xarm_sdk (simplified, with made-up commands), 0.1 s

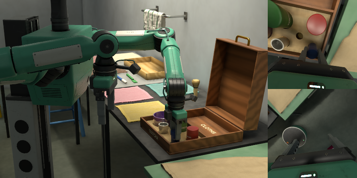R 364 -513 314, 0 0 -100, 0 -100 0, 110. L 549 -91 66, 0 4 -100, 50 -87 -4, 35. Base. Camera 620 -1576 732, -15 94 -30, 99 16 -1
right.set_servo_cartesian([364.1, -512.7, 314.1, -179.9, 0.1, 0.0])
right.set_gripper_position(850)
left.set_servo_cartesian([549.4, -91.4, 65.9, -177.9, -1.5, 29.9])
left.set_gripper_position(273)
base.move(0.0, 0.0, 0.0)

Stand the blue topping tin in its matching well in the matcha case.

right.set_servo_cartesian([364.1, -512.5, 314.2, -180.0, 0.1, 0.0])
left.set_servo_cartesian([549.4, -91.2, 59.7, -177.9, -1.4, 29.9])
left.set_gripper_position(255)
base.move(0.1, 0.0, 0.0)
